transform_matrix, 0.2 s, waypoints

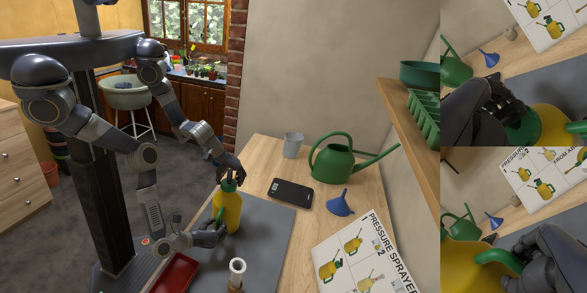R 492 23 125, 0 98 -21, 100 0 0, 18, tips 15 30 125, 21 64 125, 4 64 125, -12 64 122, -27 66 109. L 488 120 249, 0 0 -100, -91 -41 0, 64, tips 15 -7 124, 21 -86 125, 3 -85 125, -13 -79 122, -28 -81 109. Base. Camera 735 -579 855, -33 79 -51, 91 42 5
right matrix: 0.002 1.000 0.003 0.492 0.206 -0.004 0.979 0.023 0.979 -0.002 -0.206 0.125; gripper: 0.018; thumb: 0.015 0.030 0.125; index: 0.021 0.064 0.125; middle: 0.004 0.064 0.125; ring: -0.012 0.064 0.122; little: -0.027 0.066 0.109
left matrix: 0.411 -0.912 -0.002 0.488 -0.912 -0.411 -0.003 0.120 0.002 0.003 -1.000 0.249; gripper: 0.064; thumb: 0.015 -0.007 0.124; index: 0.021 -0.086 0.125; middle: 0.003 -0.085 0.125; ring: -0.013 -0.079 0.122; little: -0.028 -0.081 0.109
base: 0.000 0.000 0.000

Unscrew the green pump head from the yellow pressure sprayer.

right matrix: 0.002 1.000 0.004 0.491 0.206 -0.004 0.978 0.023 0.978 -0.001 -0.207 0.125; thumb: 0.015 0.030 0.124; index: 0.021 0.063 0.125; ring: -0.012 0.063 0.121
left matrix: 0.008 -1.000 -0.002 0.488 -1.000 -0.008 -0.004 0.121 0.004 0.002 -1.000 0.285; gripper: 0.084; thumb: 0.015 0.005 0.124; index: 0.021 -0.097 0.125; middle: 0.003 -0.097 0.125; ring: -0.013 -0.097 0.122; little: -0.027 -0.095 0.107
